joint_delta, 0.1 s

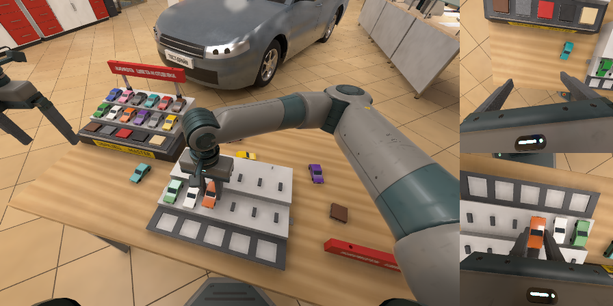R joints 84 8 -89 119 85 -93 -54, 411 59 98, -1 -1 -100, 26 97 -1, 37. L joints 99 76 -84 105 96 -104 29, 505 520 238, 0 0 -100, 0 -100 0, 128. Torso joints 673. Base. Head 0 48. Camera 134 3 597, 67 0 -75, 0 -100 0

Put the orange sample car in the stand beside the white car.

R477502478499465513498463 L500501500500500500500500 B500500500 E499500
